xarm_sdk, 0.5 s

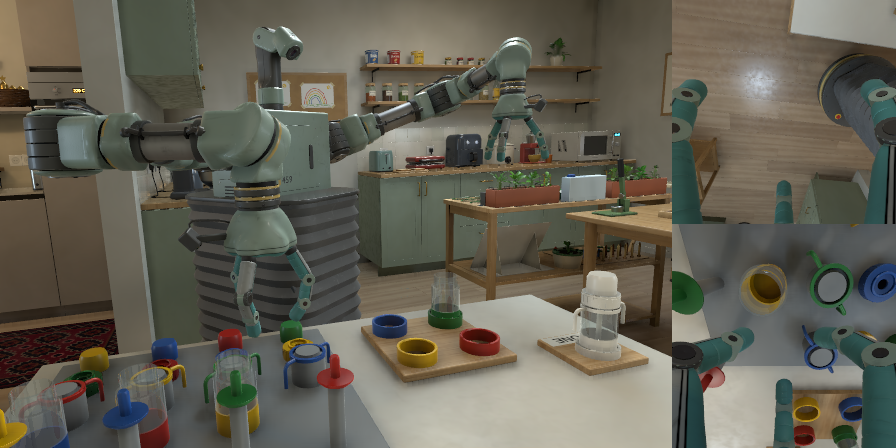R 425 -440 150, 0 0 -100, -38 93 0, 63, tips 0 -39 146, 34 20 146, -34 20 147. L 526 338 337, 0 0 -100, 0 -100 0, 142, tips 0 82 147, 71 -41 147, -71 -41 147. Base. Camera 858 -842 373, -60 78 -17, 80 60 -4
right.set_servo_cartesian([424.8, -439.6, 150.1, 179.8, 0.2, -157.7])
right.set_gripper_position(377)
right.move_thumb(0.0, -39.5, 146.5)
right.move_index(34.4, 19.7, 146.4)
right.move_middle(-34.0, 19.7, 146.5)
left.set_servo_cartesian([525.8, 338.4, 336.6, 180.0, 0.1, 0.0])
left.set_gripper_position(850)
left.move_thumb(0.0, 82.0, 146.6)
left.move_index(71.1, -41.0, 146.5)
left.move_middle(-71.1, -41.0, 146.5)
base.move(0.0, 0.0, 0.0)

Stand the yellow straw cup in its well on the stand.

right.set_servo_cartesian([412.8, -494.5, 138.3, 180.0, 0.1, -157.4])
right.set_gripper_position(379)
right.move_thumb(0.0, -39.1, 146.5)
right.move_index(34.5, 19.9, 146.5)
right.move_middle(-34.4, 19.1, 146.5)
left.set_servo_cartesian([525.9, 338.2, 336.6, 180.0, 0.0, 0.0])
